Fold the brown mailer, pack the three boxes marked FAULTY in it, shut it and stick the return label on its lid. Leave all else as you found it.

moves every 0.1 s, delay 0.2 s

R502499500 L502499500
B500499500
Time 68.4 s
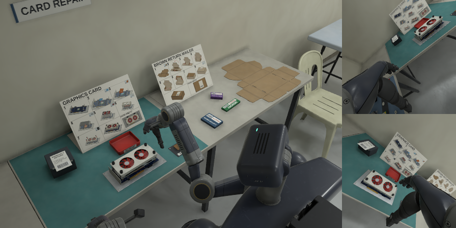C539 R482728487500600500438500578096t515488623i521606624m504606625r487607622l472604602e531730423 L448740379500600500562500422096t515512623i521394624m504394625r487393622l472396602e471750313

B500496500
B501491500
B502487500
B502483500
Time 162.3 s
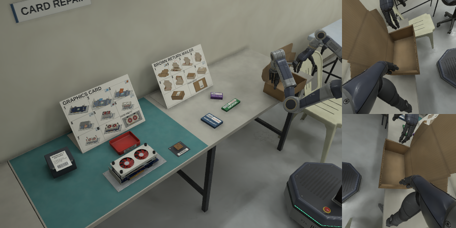C539 R732766700528596498405527483096t515488622i521606624m503610625r488607621l472605602e801752685 L668766649496596473462473412096t515513623i521394624m504391625r488393622l472396602e672753580

hold
R500501499 L500501500
L500501499
hold
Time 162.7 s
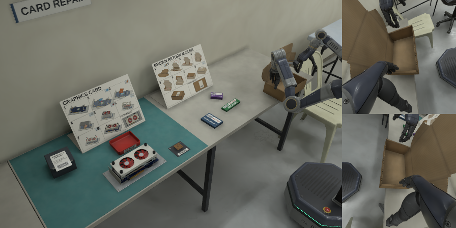C539 R732766700529596498406528483096t515488623i521606624m504606625r488607621l472605602e801751685 L668766649496596472462472412096t515513623i521394624m504393625r488393622l472396602e672753580

hold
hold
hold
hold
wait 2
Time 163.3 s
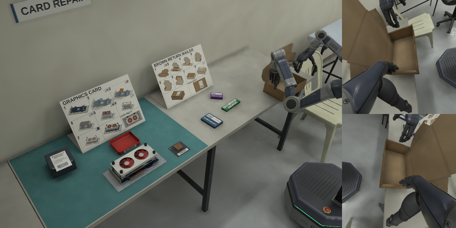C539 R732766700529596498406528483096t515488623i521606624m504606625r488607621l472605602e801752685 L667766649496596472462472412096t515513623i521394624m504393625r488393622l472396602e672753580

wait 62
R488497483502511503500 L484496491507503498500
R475495467503523506500 L466493483515506495500
R469498459504527507500e490515485 L458495477518507494500
R468503457505529507500e487515483 L457499479519507494500
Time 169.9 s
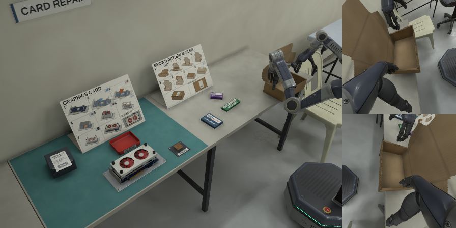C539 R729766695525597497403525495096t515488623i521606624m504606625r488607621l472605602e800753684 L663766647497598479459480411096t515513623i521394624m504393625r488393622l472396602e671754578

R469506457505530508500e482515482 L458500489517507495500
R470508459504528508500 L459500502514506496500
R474520466503524507500 L463499518510504496500
R480533473503519506500 L469499530506502497500
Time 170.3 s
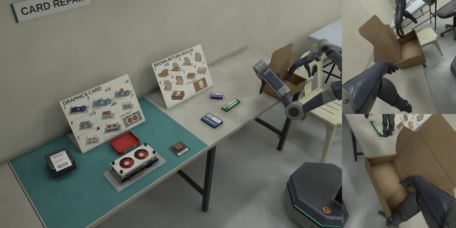C539 R712768674510599496411511544096t515488623i521606624m504606625r488607621l472605602e792761674 L641765642506599509448511415096t515513623i521394624m504393625r488393622l472396602e668753570

R491544485502511503500 L474499533504501498500
R499550496 L476499531504501499500
R502540500r500500501e518513484 L491498526503501499500
R502522500 L510498519
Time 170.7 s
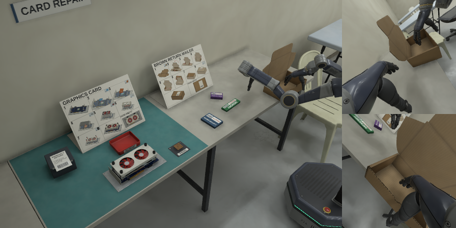C539 R706784667505600497420506559096t515488623i521606624m504606625r488607621l472605602e792768665 L629765654511598516446519418096t515513623i521394624m504393625r488393622l472396602e663743578

R502513500 L519499514
R501512499 L521500512
R502511498 L523500503500499501500
R502510499 L525500491499497501500e509526483
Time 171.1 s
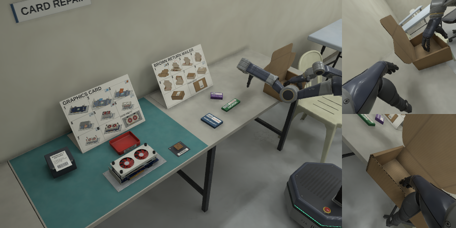C539 R706793667503600499420503559096t515488623i521606624m503606624r488607622l472605602e798772659 L634765663512598517446521419096t515513623i521394624m504393625r488393622l472396602e664740585

L525500481498495501500
Rm501501502 L524499477498493501500
L526498480498490501500
L529497484497488501500
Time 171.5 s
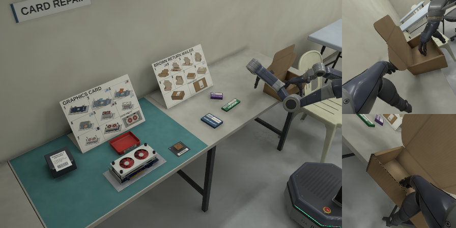C539 R705793667501600500420501560096t515488623i521606624m503605624r488607622l472605602e798773659 L644765656508598516452518414096t515513623i521394624m504393625r488393622l472396602e669752576

Rm501502502 L532497490496487501500
L534497496496486501500
Rm502503502 L534497504497486500500i503499500
L532498512498486500500
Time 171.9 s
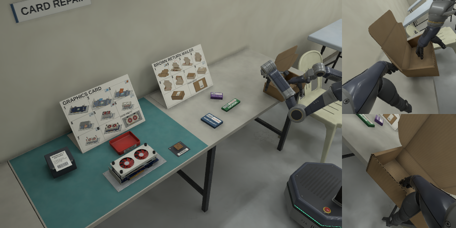C539 R705793667501600500420501560096t515488623i521606624m503605625r488607622l472605602e798773658 L657764651503599512472513405096t515513623i519396624m504393625r488393622l472396602e678763570

L527499520498488500500i504498499
Rm502503502 L521499527499490500500i504497499
Rm502503502 L513500522500493500500i502498499m501499500
L505500511i499499500
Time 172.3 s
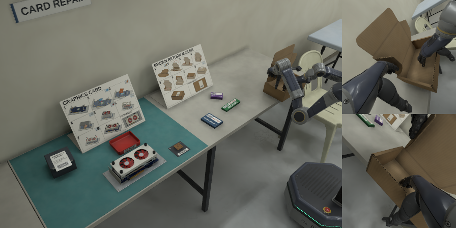C539 R706793667501600500420501560096t515488623i521606624m504606625r488607622l472605602e798773658 L668763656501599510490510401096t515513623i522396624m502396626r488393622l472396602e682766572

Rm502502501 Lm502497499
Lm502496499
Rm502501500
Lm502495499
L502500496500500501500
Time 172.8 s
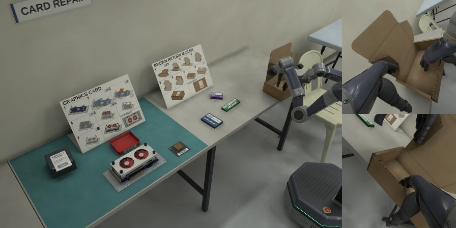C539 R706793667501600501420500560096t515488623i521606624m504607626r488607622l472605602e798773658 L670763660501599511495511401096t515513623i522394624m504396626r488393622l472396602e683765575

L508501478498496501500
L513503459497492500500m501496499
Rm501500501 L514503451496491500500
R502503498 L513502455496491500500m500499500
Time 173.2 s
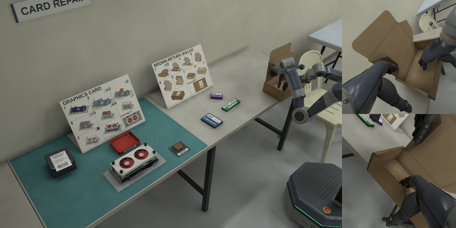C539 R706793668501600500420501560096t515488623i521606624m504607625r488607622l472605602e798773658 L671764656500600510498510400096t515513623i522394624m505392625r488393622l472396602e685767572

R501482499496500496500 L510502475497494499500m499502500
R500458501m501498502 L507502494498497499500m499503501
R501444503m500499500e476477529 L506500501499498500500
R508447507500496500500m499499499e484478526 L507500501
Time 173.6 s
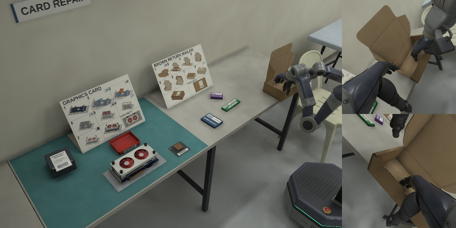C539 R706790667503600498420504560096t515488623i521606624m505608626r488607622l472605602e796771661 L677765639500600506510506401096t515513623i522394624m505391625r488393622l472396602e695774564

R522464520500488501500e511491516 L508500501499499500500
R535482533500481502500e535502506 L507500502499498500500
R541491539501479503500e544506500 L507500503499498500500e498499500
R541494540501478504500 L508501503499498500500e498499500
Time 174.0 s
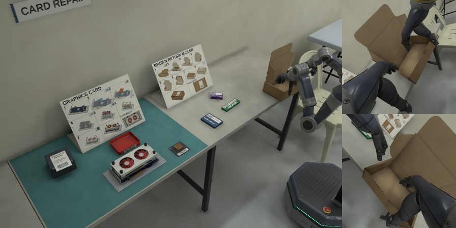C539 R712769674503600498413504549096t515488623i521606624m504606625r488607622l472605602e797765671 L680765640500600505513505401096t515513623i522394624m505393625r488393622l472396602e696774565

R540495540501478504500 L507500502
R540495541502477503500 L510501505500497500500
R537496545501476503500 L524503519498493500500
R533498550500476504500 L539505533496490499500
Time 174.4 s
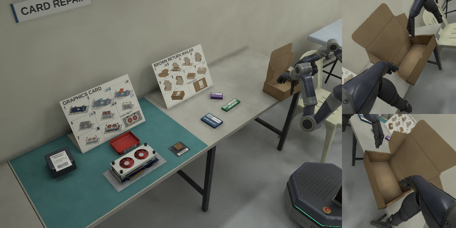C539 R728766690498600500402498522096t515488623i521606624m504606625r488607622l472605602e810766670 L682765641500600504515504401096t515513623i522394624m505393625r488393622l472396602e695774565

R531498553499476504500 L545506539496489499500
R525498553499477504500 L543509538496489499500
R504498552500483506500 L531522532497491499500
R484499550499491506500 L518535525499494499500
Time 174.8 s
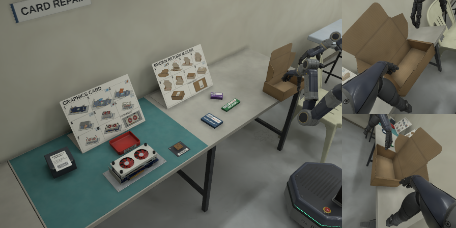C539 R744765715492600497402492481096t515488623i521606624m504606625r488607622l472605602e818756680 L700768656501600498531497405096t515513623i522394624m505393625r488393622l472396602e694770580

R474500543499496505500 L504542516500497499500
R472500538500498505500 L495544509e509510484
R474500523500499504500 L494537505e507508484
R478500501 L497524501
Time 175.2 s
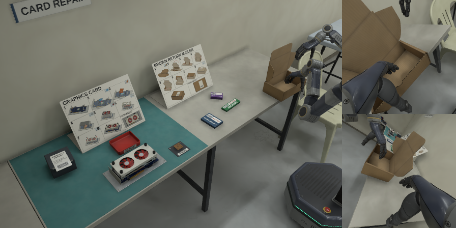C539 R737764737483598493407482468096t515488623i521606624m504606625r488607622l472605602e806741692 L706784666502600494538494408096t515513623i522394624m505393625r488393622l472396602e699773579

R481501487 L500514498
R482501483 L500511498
R489500479e503511495 L500512498
R501500474500502499500e515518490
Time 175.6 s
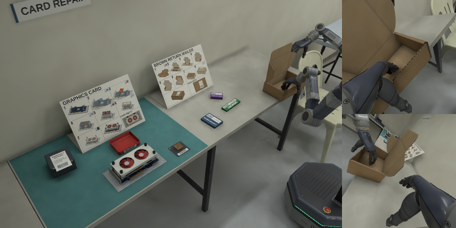C539 R728764737480598493408479467096t515488623i521606624m504606625r488607622l472605602e801741692 L705793668502600496538496408096t515513623i522394624m504393625r488393622l472396602e701774575

R511500472500505498500 Lm500500501
R515499471501507498500
R514499470501509498500
R510498468500511497500i501501500 Lm500499502
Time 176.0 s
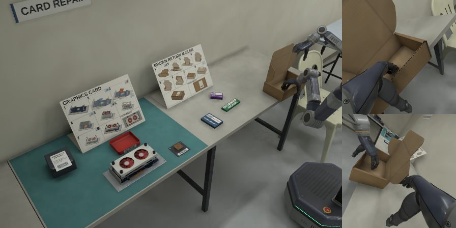C539 R729764726482598495406481472096t515488623i520605624m504606625r488607622l472605602e809751685 L705793668500600499538499408096t515513623i522394624m504394624r488393622l472396602e702775574

R503497466500513496500
R497496466500514496500
R490497468500514496500i503502499 Lm500498502
R482498471500514497500i504503499
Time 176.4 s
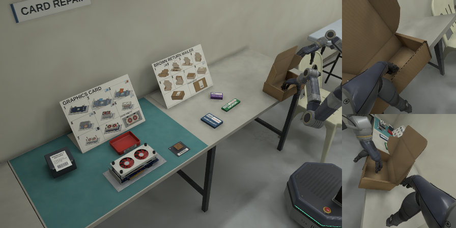C539 R733764712486599499401486491096t515488623i519604625m504606625r488607622l472605602e814760676 L705793668500600499538499408096t515513623i522394624m504395624r488393622l472396602e702775574

R475499477500513498500 Lm500498502
R470500485500511499500i504506498e486499503
R486499484500507501500i503507497e496503498 Lm500498502
R519497476500501503500i500504499e514515480
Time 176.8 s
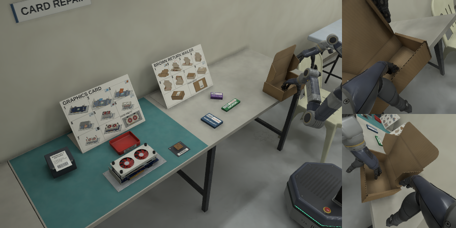C539 R725763702490599502401490513096t515488623i522603625m503605625r488607622l472605602e810762674 L705793668500600499538499408096t515513623i522394624m504394625r488393622l472396602e702775574

R541489480501499504500i498502499 L500510497
R544478494501499503500 Lm500497501
R536470514500498502500i499500500 L496508502
R524463534500497502500 L490504511
